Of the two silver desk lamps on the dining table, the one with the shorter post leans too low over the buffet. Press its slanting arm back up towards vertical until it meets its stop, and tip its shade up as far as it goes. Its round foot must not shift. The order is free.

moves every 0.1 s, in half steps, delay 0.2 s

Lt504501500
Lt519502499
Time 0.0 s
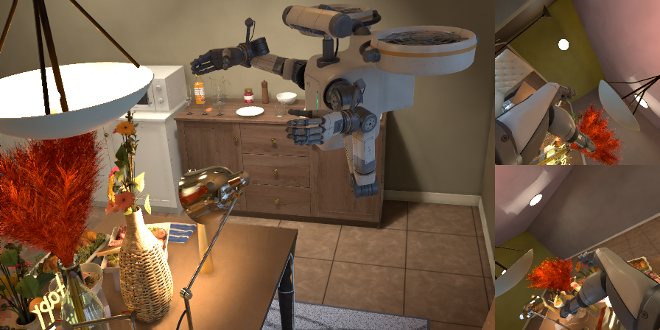C525 R462605680462520410408496538096t515488623i521606624m504606625r487607622l472604602e490620775 L522618573401487510509504599096t515512623i521394624m504394625r487393622l472396602e578690615

Lt519502499
Lt519501498
Lt519500496
Lt519500496
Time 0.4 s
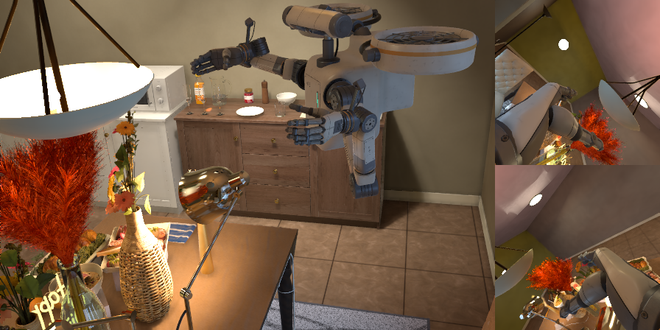C525 R462605680462520410408496538096t515488623i521606624m504606625r487607622l472604602e490620775 L522618573401486510509504599096t533514622i521394624m504394625r487393622l472396602e578690615

Lt516500495
Lt513499496
Lt514498495
Lt513498495
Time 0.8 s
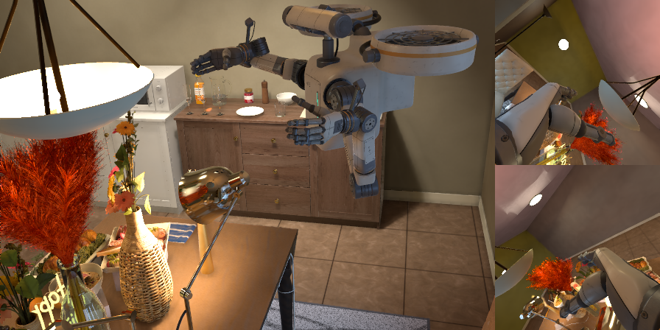C525 R462605680462520410408496538096t515488623i521606624m504606625r487607622l472604602e490620775 L522618573401487510509504599096t555514617i521394624m504394625r487393622l472396602e578690615

Lt516498492
Lt516497491
Lt516497490
Lt515496490
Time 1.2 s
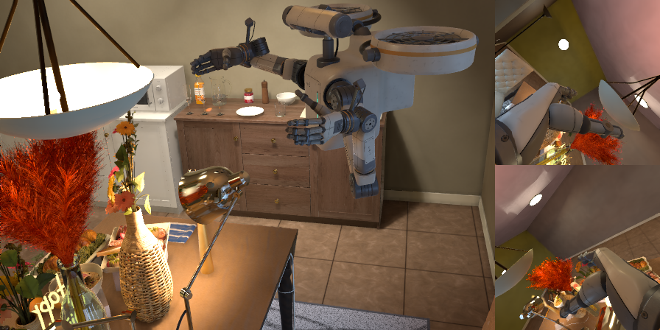C525 R462605680462520410408496538096t515488623i521606624m504606625r487607622l472604602e490620775 L522618573401487510509504599096t573511609i521394624m504394625r487393622l472396602e578690615

Rt507504501i500503499m500501500 Lt513496490
Rt537527501i501509496m500509499r500504499 Lt513496488
Rt558557487i503525486m500522495r499513495l497504497 Lt513495487
Rt550582467i505530479m500539482r497528485l494509493 Lt511495488
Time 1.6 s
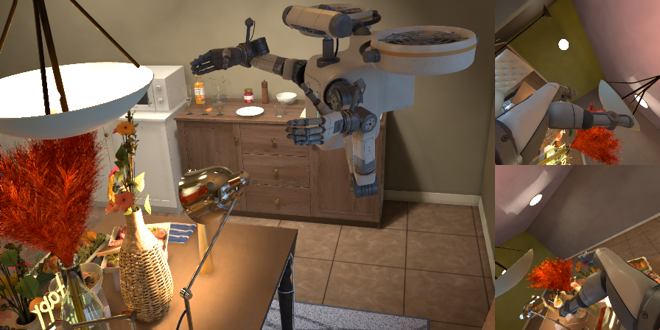C525 R462605680462520410408496538096t520491624i521607624m504607625r487607622l472604602e490620775 L522618573401487510509504599096t592506596i521394624m504394625r487393622l472396602e578690615

Rt510587453i505528478m500535479r496531480l490516486 Lt509495489
Rt485561464i503516485r496521484l491516485 Lt509495489
Rm501509492r498511489l494511489 Lt507495489
Rt490510494i500503496l497505494 Lt507495489
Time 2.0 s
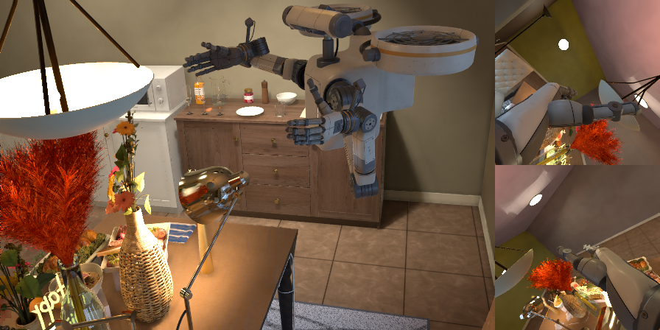C525 R462605680462520410408496538045t575583587i526638603m504648607r484638605l465614595e490620775 L522618573401487510509504599091t606500581i521394624m504394625r487393622l472396602e578690615

Rt492505498l498503496 Lt507493487
R500502500l499503496 L500502500t507493486
R500508500t496502500i500500499l499503497e500508500 L500508500t506493485e500508500
R500516500t499501499e500518500 L500516500t505494486e500516500
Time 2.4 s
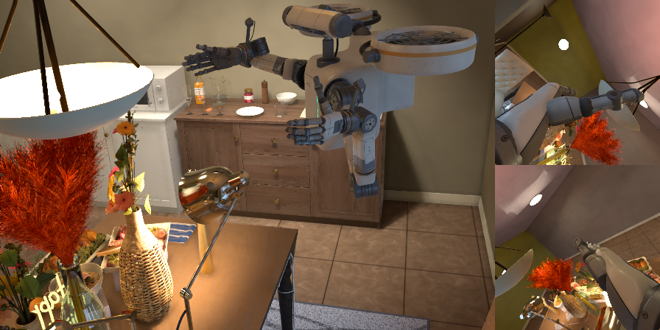C525 R462605680462520410408496538030t558602575i526641600m505653602r483645597l461621588e490620775 L522618573401487510509504599083t616492566i521394624m504394625r487393622l471396602e578690615

R500524500i500501499l500502498e500526500 L500524500t504493485e499524498
R500532500i500501499l500500499e500532500 L500532500t503494488e499532498
R500540500i501504495l500499501e500538500 L500540500e500540500
R500544500e500542500 L500546500e500544504
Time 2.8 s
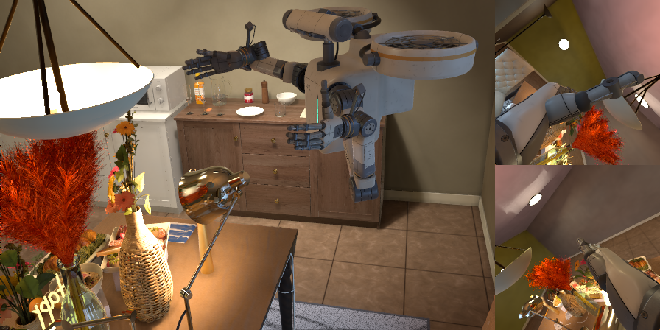C525 R462610680462520410408496538028t555604574i526640602m505653602r483645597l460624584e490624775 L522622573401487510509504599075t622484547i521394624m504394625r487393622l471397603e578693615

R500550500e501546502 L500552500e500548511
R500550500l500499500e501546502 L500548500e501546508
R500544500e500544500 L500542500e501542502
R500540500l500502497e500540500 L500538500e499540498
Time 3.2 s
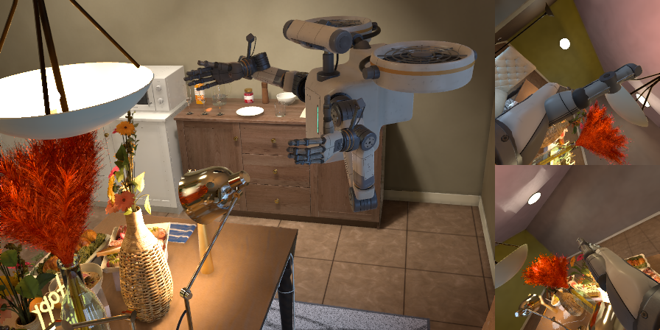C525 R462620680462520410408496538028t556604574i527641600m505653602r483645597l460621588e490633776 L522632573401486510509504599072t623481542i521394624m504394625r487393622l471397603e578703617

R500540500l499504495e500540500 L500540500e499540498
R500542500e500542500 L500542500e500542500
R500542500e500542500 L500544500e501542502
R500540500e500540500 L500540500e500540500
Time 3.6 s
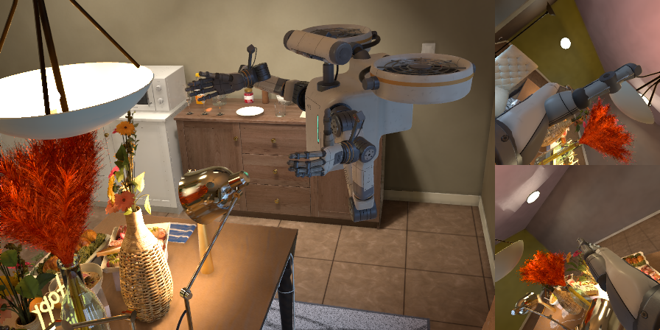C525 R462630680462520410408496538028t556604574i527641600m505653602r483645597l461620589e490644776 L522643573401486510509504599072t623481542i521394624m504394625r487393622l471397603e578714617

R500538500e500540500 L500538500e501540497
R500540500e500540500 L500540500e499540498
R500542500e500542500 L500542500e500542500
R500540500e500540500 L500540500e501540497
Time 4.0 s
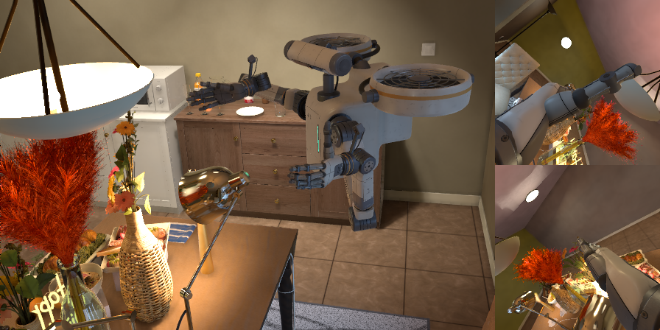C525 R462638680462520410408496538028t556604574i527641600m505653602r483645597l460620588e490651776 L522650573401486510509504599072t623481542i521394624m504394625r487393622l471397603e578721617

R500542500e500542500 L500540500e502542499
R500542500e500542500 L500540500e500540500
R500540500e500540500 L500540500e500540500
R500536500e500538500 L500538500e499538498
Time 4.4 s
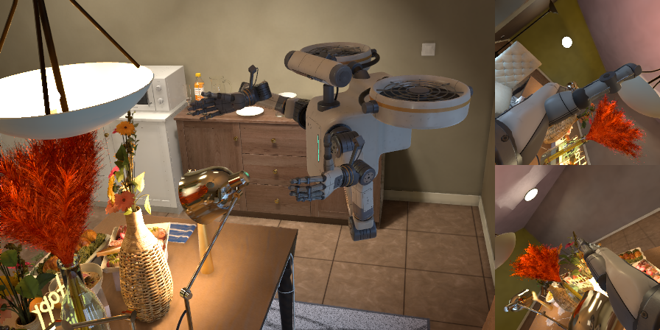C525 R462647680462520410408496538028t556604574i527641600m505653602r483645597l460620588e490660776 L522659573401486510509504599072t623481542i521394624m504394625r487393622l471397603e578730617

R500540500e500540500 L500540500e500540500
R500540500e500540500 L500540500e499540498
R500542500e500540500 L500542500e500540500
R500542500e500542500 L500542500e500542500
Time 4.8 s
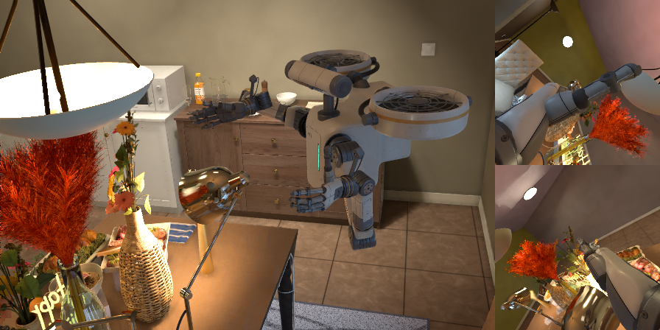C525 R462656680462520410408496538028t556604574i527641600m505653602r483645597l460620588e490669776 L522668573401486510509504599072t623481542i521394624m504394625r487393622l471397603e578738617

R500542500e500542500 L500542500e500542500
R500542500e500542500 L500542500e500542500
R500540500e500540500 L500540500e501540497
R500540500e500540500 L500540500e501540497
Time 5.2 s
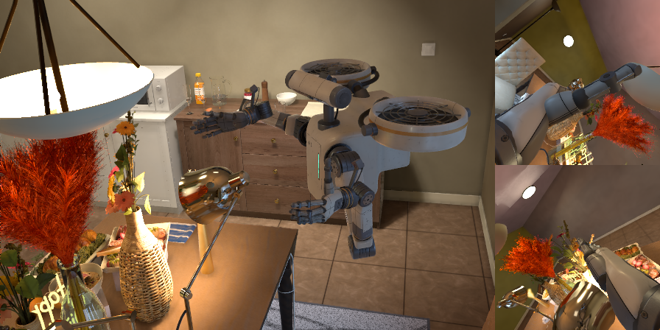C525 R462665680462520410408496538028t556604574i527641600m505653602r483645597l460620588e490678776 L522677573401486510509504599072t623481542i521394624m504394625r487393622l471397603e578748617

R500540500e500542500 L500540500e499540498
R500542500e500542500 L500542500e500542500
R500542500e500542500 L500542500e500542500
R500540500e499540498 L500540500e501540497
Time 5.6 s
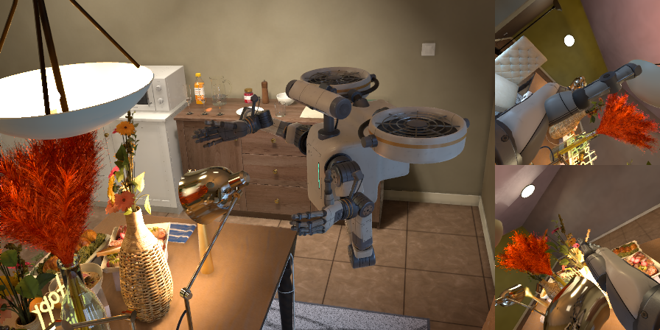C525 R462674680462520410408496538028t556604574i527641600m505653602r483645597l460620588e490687776 L522686573401486510509504599072t623481542i521394624m504394625r487393622l471397603e578756617

R500532500e499536498 L500532500e501536491
R500522500e499528498 L500524500e501528487
R500514500e499518498 L500516500e500518494
R500508500 Le499508498
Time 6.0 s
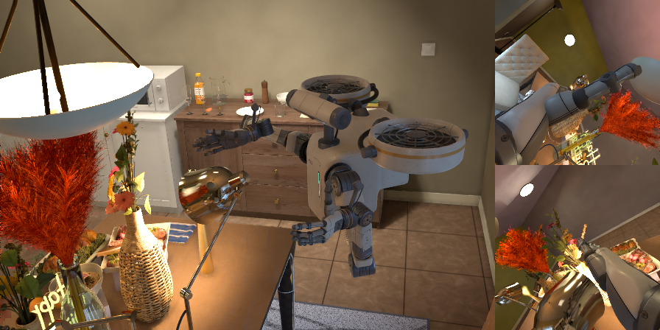C525 R462682680462520410408496538028t556604574i527641600m505653602r483645597l460620588e490695776 L522694573401486510509504599072t623481542i521394624m504394625r487393622l471397603e578765616

R500504500 L500502500
hold
hold
R499494481510496504500 L478520505506514504500
R497488462521490509500 L454540510515526509500
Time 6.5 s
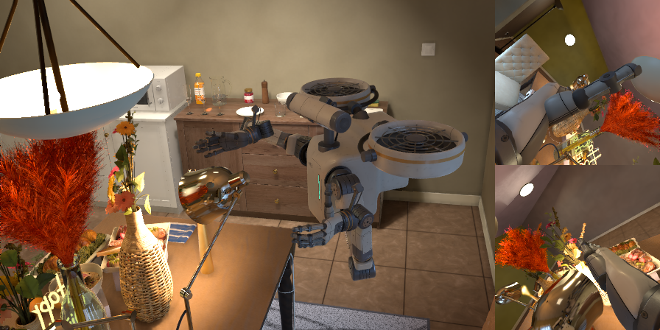C525 R462683680462520410408496538028t556604574i527641600m505653602r483645597l460620588e490698775 L522695573401487510509504599072t623481542i521394624m504394625r487393622l471397603e578767615

R500486454526488511500 L440554516519530509500
R505488459525490513500 L435560525520530507500
R511490463521490515500 L433562537521528504500
R513492464522490517500 L432566546523526503500e497518551
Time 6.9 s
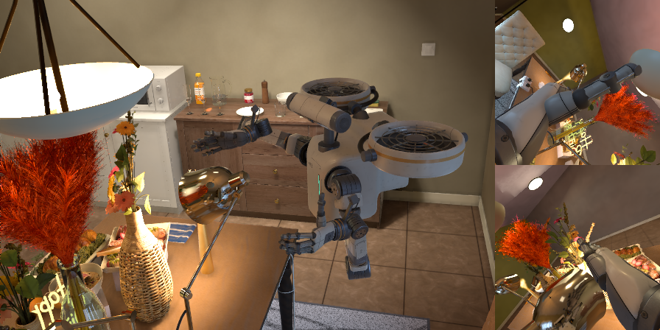C525 R462681674466530411406487531028t556604574i527641600m505653602r483645597l460620588e487694770 L514702576405480523524496597072t623481542i521394624m504394625r487393622l471397603e575771620

R514494466522490517500 L433566552522524502500e529510544
R518498466520490518500 L435566557522520500500e550504531
R521500467519490520500 L437562563521518498500e552498522
R520500470519492520500 L439558567522518500500e546496511
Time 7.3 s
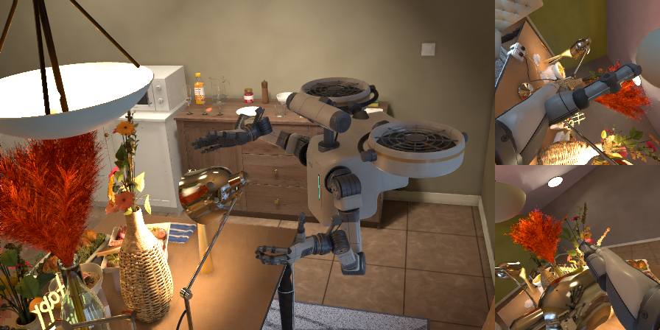C525 R465680665469542415407469519028t556604574i527641600m505653602r483645597l460620588e485689762 L498717587412471539545480587072t623481542i521394624m504394625r487393622l471397603e578774632

R522500469519492520500 L439554571524518501500e537494506
R524502470519492520500 L440552575527516502500e519498509
R524506470519492520500 L441546577528516506500e505502511
R524508470521490519500 L438542580529516507500e495502504
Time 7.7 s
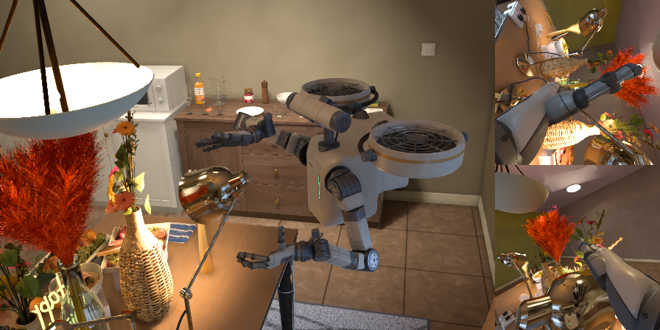C525 R469680660467549419411455509028t556604574i527641600m505653602r483645597l460620588e484686758 L487727600417465543554468577072t623481542i521394624m504394625r487393622l471397603e585774634

R524508468520490518500 L437536583529514507500e484504502
R526508470520492518500 L435528583530514509500e471508508
R526512470521492519500 L433522584531516511500e457508507
R526514468521492519500 L432516582530516509500e448508506
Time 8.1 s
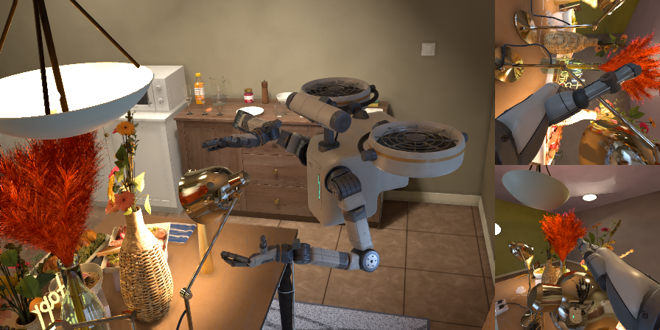C525 R474681653465556425418443495028t556604574i527641600m505653602r483645597l460620588e484682752 L474736618424451543564455562072t623481542i521394624m504394625r487393622l471397603e584774636

R526518468520490518500 L428508582527518508500e436506512
R524518468520492518500 L426498576525518509500e426504514
R524522468522492517500 L420484564523518508500e416498507
R523526467522492517500 L418470547519518505500e411490500
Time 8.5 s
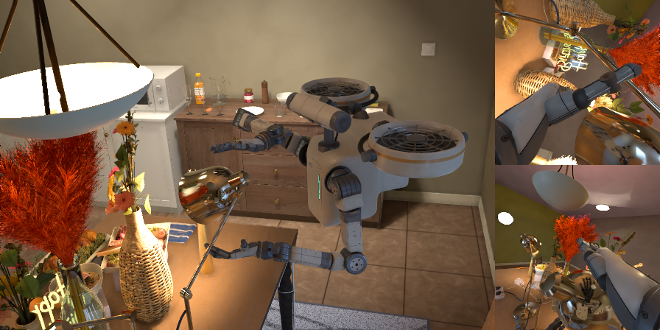C525 R480685646461562432428434480028t556604574i527641600m505653602r483645597l460620588e485678745 L459739636434435538575449543072t623481542i521394624m504394625r487393622l471397603e573776638

R523530467522492517500 L429456521513518501500e416484502
R522532469522492517500 L444448495509514496500e431482496
R520530474519492514500 L467452477502510495500
R517526478513494510500 L484462472500506496500
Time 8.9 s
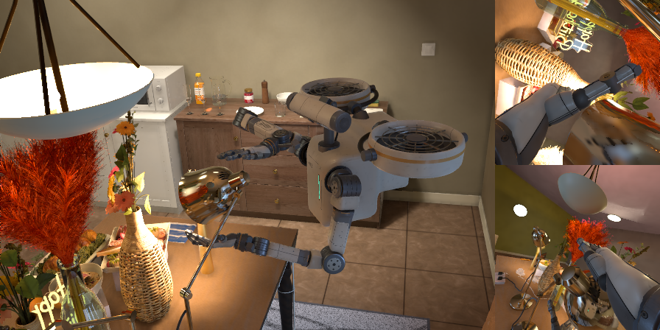C525 R484690640457568441438430464028t556604574i527641600m505653602r483645597l460620588e486674737 L443732646442427536581448525072t623481542i521394624m504394625r487393622l471397603e555774638

R508516488507496506500 L494478481e488494488
L500492494499500498500
hold
hold
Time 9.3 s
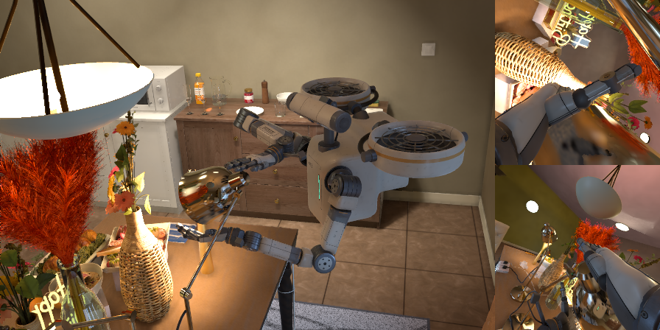C525 R488696635454570446446429454028t556604574i527641600m505653602r483645597l460620588e487673731 L438724642442428538581445520072t623481542i521394624m504394625r487393622l471397603e547771635

R499508498 L500492504500502500500
R498516494 L500482511e492498508
R497520493 L501474513e492498508
R495520493 L503474512e491498504
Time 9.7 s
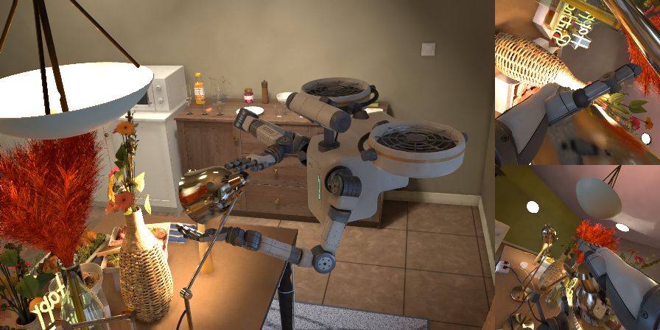C525 R487696635454570446446429454028t556604574i527641600m505653602r483645597l460620588e487673731 L438724642442429539581445520072t623481542i521394624m504394625r487393622l471397603e547771635

R495518493 L502478510e492498501
R496516495 L501482508e492498501
R498514494 L500486506e494496500
R498518494501502497500m499499500 L498488505e494496500
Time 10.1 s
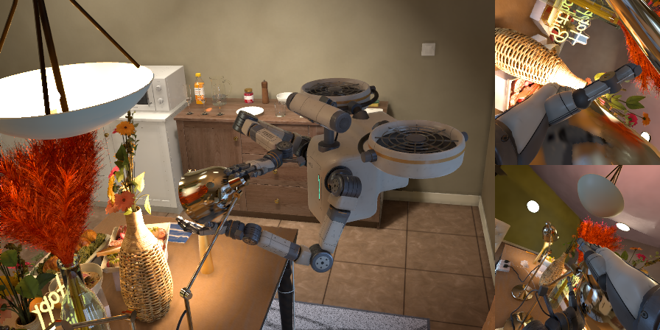C525 R486700634454570446446429454028t556604574i527641600m505654602r483645597l460620588e486676729 L438718645442428539581445519072t623481542i521394624m504394625r487393622l471397603e545771636

R499524492 L497488503e493496499
R499528492m499498502 L497488503e491498499
R499528492504498498500m500498502 L494480507500500504500
R499530492506498500500 L493472509501498508500
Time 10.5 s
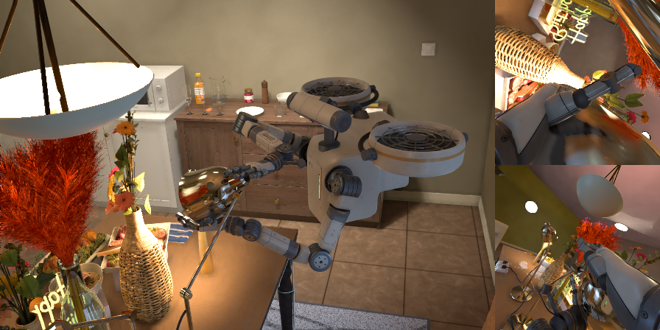C525 R486701633453569445446428456029t556604574i527641600m504656598r483645597l460620588e486676728 L438716646442429539581444519072t623481542i521394624m504394625r487393622l471397603e544770636

R497528493507500501500m501497505r500500501 L493464509504496514500
R500526494509500501500m500497505r502499502 L493458509504494516500
R503526492509498501500m499496506l500503496
Rm498495507r503496505l500502497 L498464510503498507500
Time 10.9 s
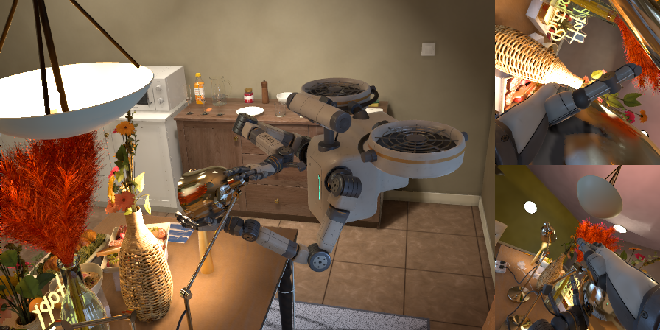C525 R486702633450568446448427456030t556604574i527641600m505657597r480647594l460621588e486676727 L438716646443427538582447520072t623481542i521394624m504394625r487393622l471397603e544770636

R503526492m498494507r504497504
Rm497493509r504497504l500499501
Rm497492509r505497504l500502497 L498466510503498507500
R503530492508500499500m497493509 L496456510505496511500
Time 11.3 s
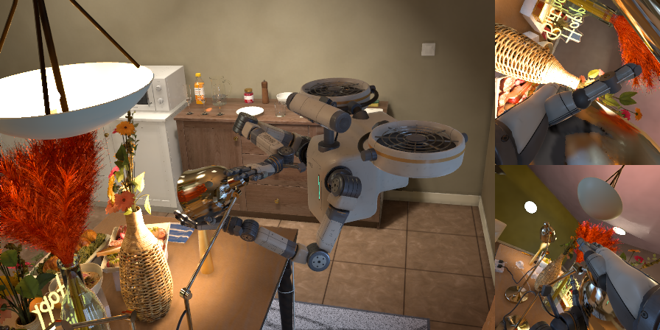C525 R486702633449567447449426455029t556604574i527641600m506655599r480646596l461620589e486676727 L438714646445425537583449521072t623481542i521394624m504394625r487393622l471397603e543770636

R503532492510500502500r505497503l499504495 L494446511507494517500
R503534492514500507500m496493508 L495434513510490524500
R501536493515502509500m496491510l499502497 L495426513510488530500
R500536494515504511500l500499501 L497418514512486534500
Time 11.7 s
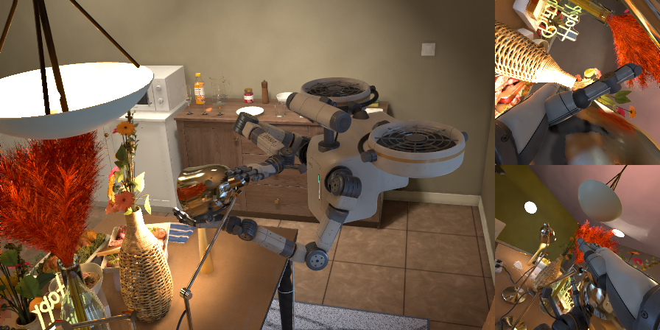C525 R486702633446566448452425455029t556604574i527641600m506656599r482644598l461621588e487675726 L437711646449421534586454522072t623481542i521394624m504394625r487393622l471397603e542769637

R496536495518504512500m496493507r504498502 L500414511516486534500
R494536496519504514500m495494506l500503496 L502414510519488535500
R492536497518506512500m495494506 L506412508519490535500
R492536497516506513500r504498503l500503495 L509414507518494532500e454470526
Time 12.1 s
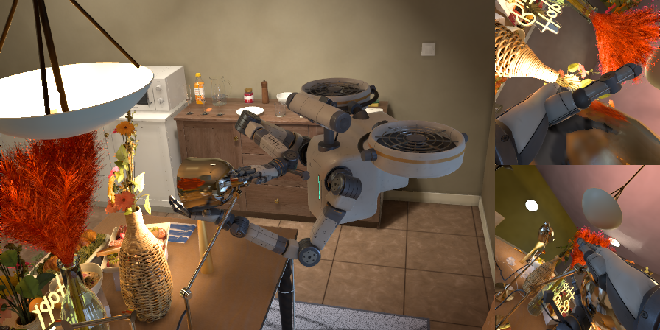C525 R486703633436562454461423450028t556604574i527641600m506652603r483643599l460620589e489673722 L436702646465409523592471527072t623481542i521394624m504394625r487393622l471397603e536767640

R490534498516506513500l500502496 L511418506519498529500e458468513
R488534498515508511500m494495505r504498503l500502496 L512420504520500526500e460468512
R487534499514508507500r504499502l500502496 L512426504518500523500e464472513
R487532499512506504500l500501496 L512434504515500520500e469476513
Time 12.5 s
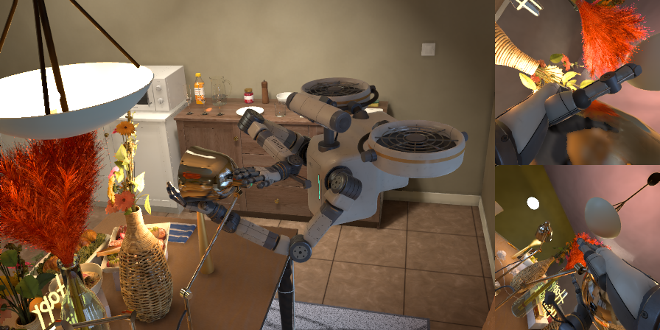C525 R486704633426555461471422445027t556604574i527641600m506652604r482645598l460622586e492670718 L437692646484402513596488526072t623481542i521394624m504394625r487393622l471397603e529762639

R485532500511506500500m494496504l500501496e494516490 L512442504513500516500e476480516
Rm494496504r504497504l500500498e490518491 L512452504e484488520
R485528500507504495500m494497504l500499502
Rm494497503r504496505l500499502 L512464504508500503500
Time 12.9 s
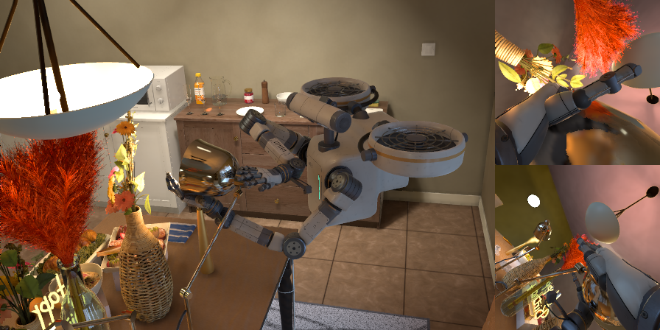C525 R486704633421551465476422442027t556604574i527641600m505651604r482648594l460623583e494670715 L438686646495400508597497525072t623481542i521394624m504394625r487393622l471397603e524757637

Rm494498502r505495506l500498503
Rm494498502l500500501
R484528498507506495500m494498502r505494506e491518493 L514456503509500507500
R484530498507506497500m494498503r505494507e489522489 L517448504513502510500e484488520
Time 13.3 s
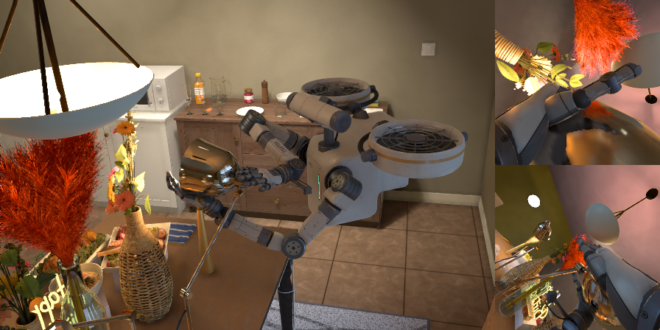C525 R486705633421550465477422441028t556604574i527641600m504652603r482647595l460622585e494670715 L438686646495400508597497525072t623481542i521394624m504394625r487393622l471397603e523756636

R483530501511506500500r505494507e489522489 L519442503514502514500e480482515
R481530501512508502500r505494506e489522489 L519440503515504515500e478480516
R479530502509508501500m494494507r505495505e489524489 L518442501514504514500e482484518
R479530502508508499500e488524492 L516448502513504510500e484488520
